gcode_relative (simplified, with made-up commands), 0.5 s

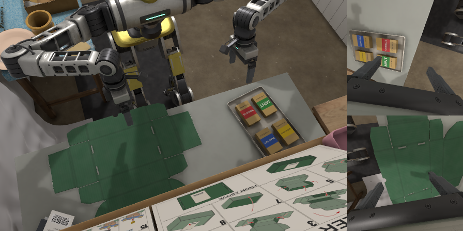R 397 -220 949, 26 0 -97, 97 0 26, 110. L 397 220 950, 26 0 -96, -96 0 -26, 110. Base. Camera 859 -235 1821, -39 17 -90, 37 93 1

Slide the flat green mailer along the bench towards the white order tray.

T1 G91 G1 X24.6 Y-56.1 Z-21.0 A0.0 B-0.1 C-0.5 S78.2
T2 G91 G1 X27.8 Y-49.7 Z-20.9 A0.0 B0.0 C-0.5 S80.5
